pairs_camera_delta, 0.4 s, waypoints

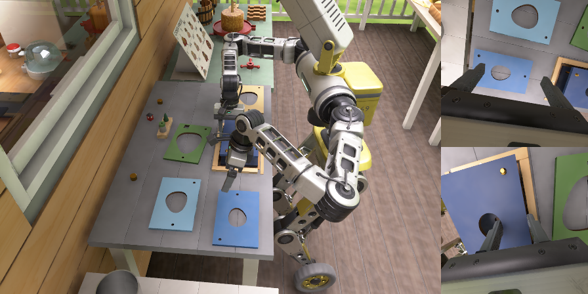R 32 -48 1370, 0 86 52, -100 -5 8, 48. L 21 80 1074, -27 69 67, 11 -67 73, 110. Base. Camera 956, -2 -74 -67

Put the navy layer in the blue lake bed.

R: position x=+1 y=+25 z=+23 rotation rx=+0.0 ry=+0.1 rz=-0.1 grip=-10 | L: position x=+0 y=+0 z=+0 rotation rx=-0.1 ry=+0.0 rz=-0.1 | base forward=+0 left=+0 turn_left=+0.0
